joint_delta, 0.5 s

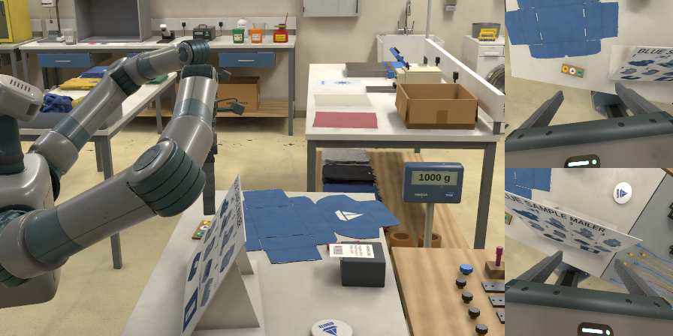R joints 125 37 -86 108 -55 103 -104, 473 -163 1115, 0 0 -100, 0 -100 0, 128. L joints 128 44 -95 101 121 -105 60, 522 247 1116, 0 0 -100, 0 -100 0, 128. Torso joints 555. Base. Camera 296 -1422 1617, 21 92 -33, 97 -23 -2

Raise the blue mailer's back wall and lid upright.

B585634470
